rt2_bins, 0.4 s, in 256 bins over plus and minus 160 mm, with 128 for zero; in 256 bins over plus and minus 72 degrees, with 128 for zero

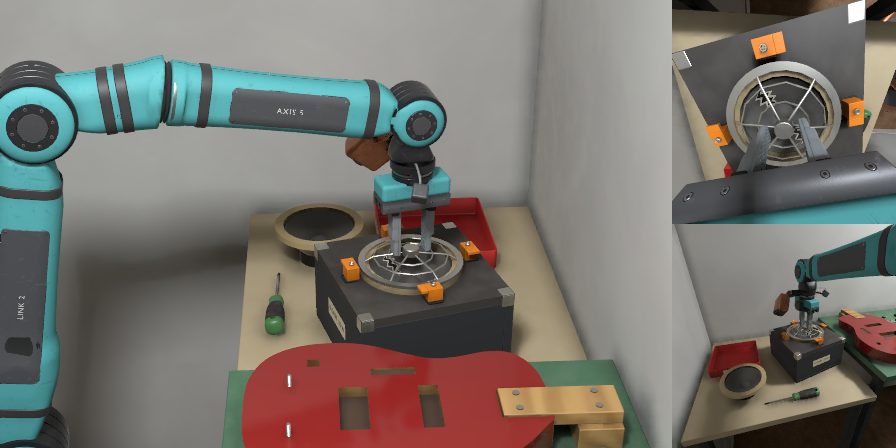R 648 -265 944, 0 0 -100, -95 33 0, 40. Base. Camera -357 -1456 1814, 52 72 -47, 81 -59 -2

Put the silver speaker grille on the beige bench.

0 128 128 128 128 128 128 254 128 128 128
